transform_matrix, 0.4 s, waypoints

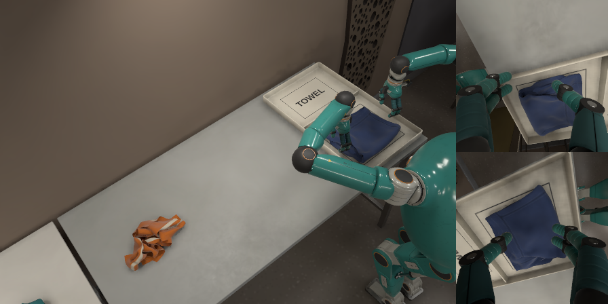R 434 -133 962, 0 0 -100, -97 26 0, 65, tips 0 -42 146, 12 40 147, -12 40 147. L 425 161 958, 0 -1 -100, 96 -27 0, 65, tips 0 41 146, 12 -40 146, -12 -40 147. Base. Camera -348 1129 2367, 55 -32 -77, -57 -82 -7
right matrix: -0.259 -0.966 0.001 0.434 -0.966 0.259 0.004 -0.133 -0.004 0.000 -1.000 0.962; gripper: 0.065; thumb: 0.000 -0.042 0.146; index: 0.012 0.040 0.147; middle: -0.012 0.040 0.147
left matrix: 0.270 0.963 -0.003 0.425 0.963 -0.270 -0.011 0.161 -0.011 0.000 -1.000 0.958; gripper: 0.065; thumb: 0.000 0.041 0.146; index: 0.012 -0.040 0.146; middle: -0.012 -0.040 0.147
base: 0.000 0.000 0.000

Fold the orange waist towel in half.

right matrix: -0.259 -0.966 0.001 0.434 -0.966 0.259 0.003 -0.133 -0.003 0.000 -1.000 0.962; index: 0.012 0.041 0.147; middle: -0.012 0.041 0.147
left matrix: 0.270 0.963 -0.004 0.425 0.963 -0.270 -0.011 0.161 -0.012 -0.001 -1.000 0.957; thumb: 0.000 0.042 0.146; index: 0.012 -0.041 0.146
base: 0.002 0.045 0.000
